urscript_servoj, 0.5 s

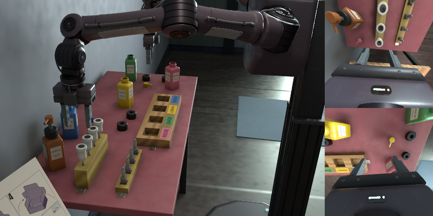R joints 111 47 -130 78 -69 18 -64, 550 -371 180, 0 0 -100, 6 -100 0, 80. L joints 105 27 -133 42 -75 35 14, 636 376 228, -1 0 -100, -100 0 1, 55. Torso joints 770. Base. Camera 256 1294 762, 12 -89 -45, -99 -14 1
servoj([1.9297, 0.8271, -2.2643, 1.3599, -1.1990, 0.3217, -1.1229]) # right
rq_move(70) # right
servoj([1.8339, 0.4691, -2.3140, 0.7300, -1.3173, 0.6165, 0.2519]) # left
rq_move(128) # left
set_torso([0.770])
set_base([0.000, 0.000, 0.0000])

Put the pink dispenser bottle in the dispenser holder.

servoj([1.9804, 1.1716, -2.1980, 1.6031, -1.3136, 0.1436, -0.5535]) # right
servoj([1.7578, 0.4930, -2.2746, 0.7515, -1.2409, 0.5580, 0.2866]) # left
set_base([0.000, 0.000, 0.0006])
